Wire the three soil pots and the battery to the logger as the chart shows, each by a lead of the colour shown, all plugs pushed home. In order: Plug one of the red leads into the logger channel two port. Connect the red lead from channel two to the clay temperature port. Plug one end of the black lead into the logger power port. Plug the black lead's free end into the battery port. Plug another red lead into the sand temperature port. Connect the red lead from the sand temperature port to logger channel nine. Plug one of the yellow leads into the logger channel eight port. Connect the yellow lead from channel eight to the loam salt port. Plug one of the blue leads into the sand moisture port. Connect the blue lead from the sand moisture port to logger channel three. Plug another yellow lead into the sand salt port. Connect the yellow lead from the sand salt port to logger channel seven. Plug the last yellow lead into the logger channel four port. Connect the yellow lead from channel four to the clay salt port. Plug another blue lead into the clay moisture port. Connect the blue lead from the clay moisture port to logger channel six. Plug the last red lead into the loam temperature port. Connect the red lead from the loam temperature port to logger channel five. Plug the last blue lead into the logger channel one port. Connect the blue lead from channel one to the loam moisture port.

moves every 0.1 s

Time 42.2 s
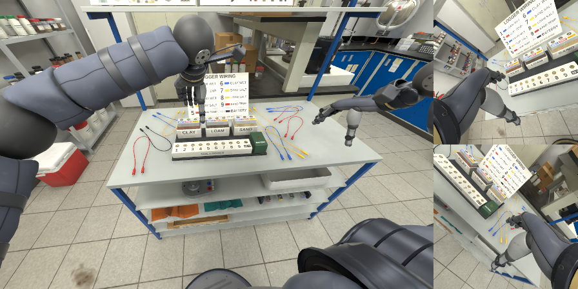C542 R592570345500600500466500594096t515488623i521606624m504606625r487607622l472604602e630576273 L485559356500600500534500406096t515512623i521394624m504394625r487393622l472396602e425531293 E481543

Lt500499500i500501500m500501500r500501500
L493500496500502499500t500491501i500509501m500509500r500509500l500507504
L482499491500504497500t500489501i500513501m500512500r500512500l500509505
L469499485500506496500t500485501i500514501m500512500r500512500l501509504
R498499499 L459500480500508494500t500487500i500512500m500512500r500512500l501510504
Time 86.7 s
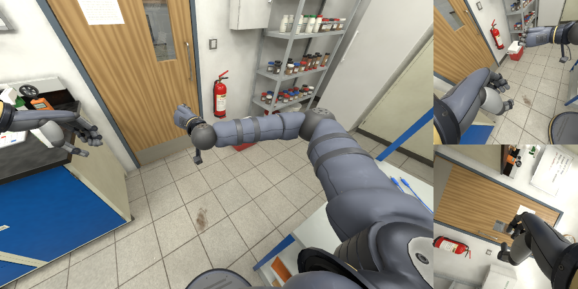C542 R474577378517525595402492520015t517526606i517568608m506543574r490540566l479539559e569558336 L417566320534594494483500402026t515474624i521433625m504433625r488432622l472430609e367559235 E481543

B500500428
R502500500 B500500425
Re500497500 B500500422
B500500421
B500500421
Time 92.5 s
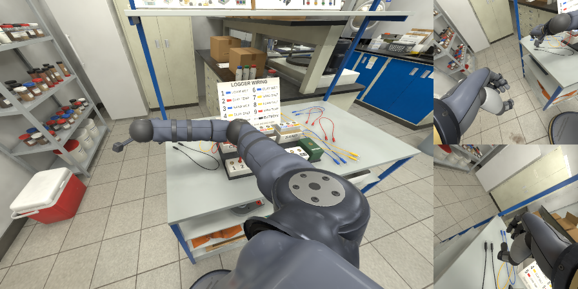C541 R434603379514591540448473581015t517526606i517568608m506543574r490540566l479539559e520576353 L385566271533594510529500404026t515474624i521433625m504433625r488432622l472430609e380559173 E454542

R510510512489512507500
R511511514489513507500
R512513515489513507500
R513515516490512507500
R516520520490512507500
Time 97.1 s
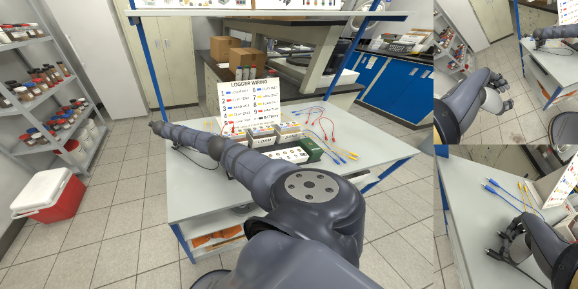C541 R448643407500600500555500584000t517535606i519556607m507544567r490540559l479539554e504587344 L385566271533594510529500404026t515474624i521433625m504433625r488432622l472430609e380559173 E454542

R500501500t502510495i502491496m500500497
R500497500t503516491i503486492m500501498
R500492500t503517490i503485491m500501498r499501499l500501499
R501484500500498500500t503518490i503484490
R501478498501496499500r500501499l500501499
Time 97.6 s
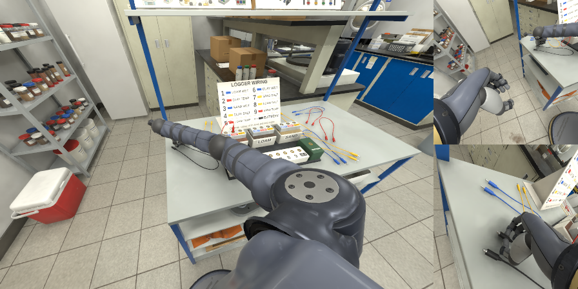C541 R449639407500600500554500584000t517535605i519556607m507545563r490541557l478541552e505586344 L385566271533594510529500404026t515474624i521433625m504433625r488432622l472430609e380559173 E454542

R501475495502493499500r500501499l500501499
R502474493502489498500
R504473490502486497500
R505471488503484497500
R505471488503483497500
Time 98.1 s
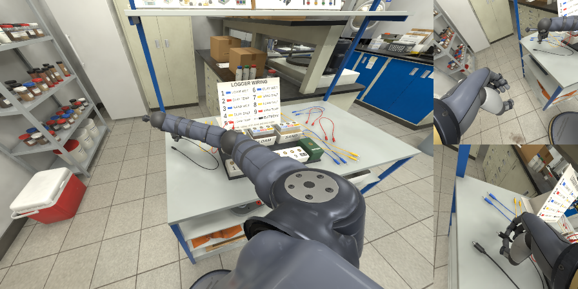C541 R450624403503600506534493594000t517536605i519556607m507545563r490542556l478542551e517584349 L385566271533594510529500404026t515474624i521433625m504433625r488432622l472430609e380559173 E454542

R505471488503483497500e524490509
R504472488503483497500e523489508
R504473488503483497500e522489507
R504473489503482497500
R504474489503482497500
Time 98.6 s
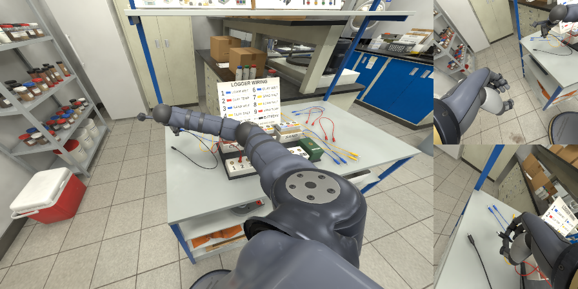C541 R453608396506599515500485599000t517536605i519556607m507545563r490542556l478542551e529579354 L385566271533594510529500404026t515474624i521433625m504433625r488432622l472430609e380559173 E454542

R504477489503483497500
R504478490504483497500
R504478490503483497500
R504479490503483497500
R504480491503483497500
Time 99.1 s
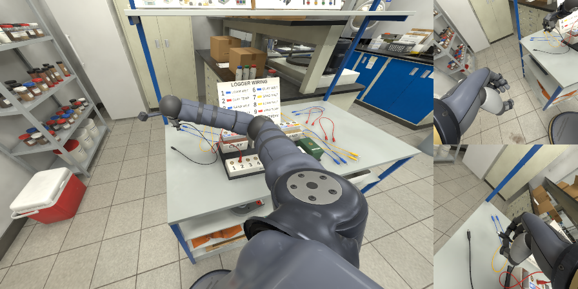C541 R455597391506597523470480593000t517536605i519556607m507545563r490542556l478542551e540574355 L385566271533594510529500404026t515474624i521433625m504433625r488432622l472430609e380559173 E454542

R504480491503483497500
R504481491503483497500
R503482492503482497500
R503482492503482498500
R504483492503483498500e518488499
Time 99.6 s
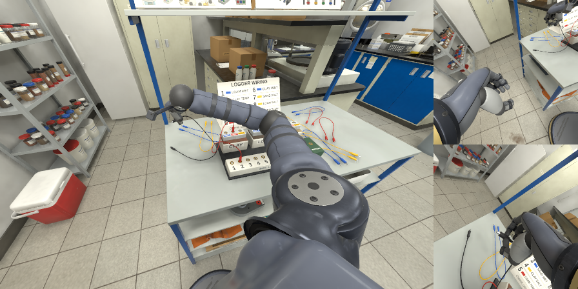C541 R457586387502595531439477576000t517536605i519556607m507545563r490542556l478542551e549569355 L385566271533594510529500404026t515474624i521433625m504433625r488432622l472430609e380559173 E454542

R504483492504483497500
R504483492504483497500
R503484493503483497500
R503485493503482497500t504517491i504483489r500501500
R504485493503482498500
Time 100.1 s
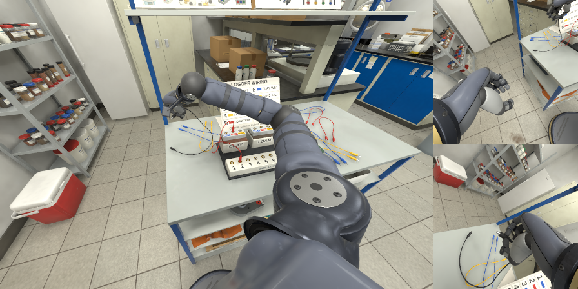C541 R459576382496592538415477547000t517536605i519556607m507545563r490542556l478542551e557564355 L385566271533594510529500404026t515474624i521433625m504433625r488432622l472430609e380559173 E454542

R504485493503483498500
R504485494503483497500
R503485494503483497500
R503485493503483497500
R504484493503483497500
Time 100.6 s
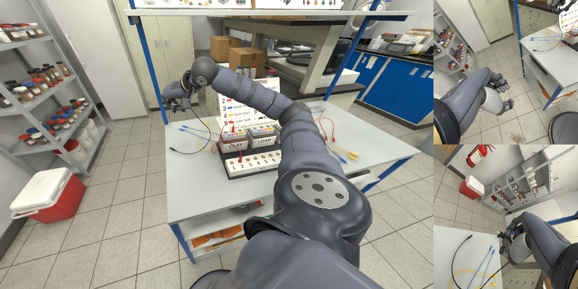C541 R460568379488590541403480515000t518535606i519555607m507545563r490543556l478542551e563561353 L385566271533594510529500404026t515474624i521433625m504433625r488432622l472430609e380559173 E454542

R504483492504482497500
R504483492504482497500
R504482492503483497500
R504482491503483497500
R504480491503483497500
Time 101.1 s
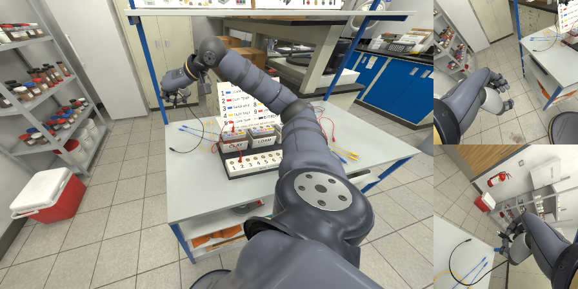C541 R462558374479588542403486480000t518535606i519555607m507545563r490543556l478542551e563558353 L385566271533594510529500404026t515474624i521433625m504433625r488432622l472430609e380559173 E454542

R505478490503482497500
R506475489503482497500e493490503
R506472487504483497500
R507466484504484497500
R508460481503484497500
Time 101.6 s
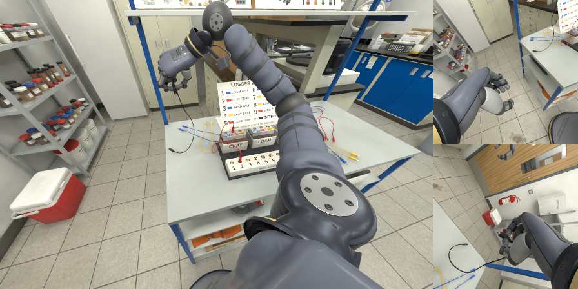C541 R465543367470587540414494449000t518535606i519555607m507545563r490543556l478542551e557553355 L385566271533594510529500404026t515474624i521433625m504433625r488432622l472430609e380559173 E454542

R509456480502486497500
R509455479502489497500
R509454478502491498500
R511455477502492498500
R523471476501495499500e501482497
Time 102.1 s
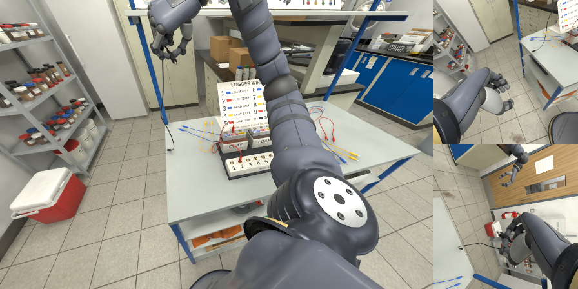C541 R471518355465586536427500431000t518535606i519555607m507545563r490543556l478542551e545540356 L385566271533594510529500404026t515474624i521433625m504433625r488432622l472430609e380559173 E454542

R537489475e525495495
R546498475
R548499474
R546500474
R544501474
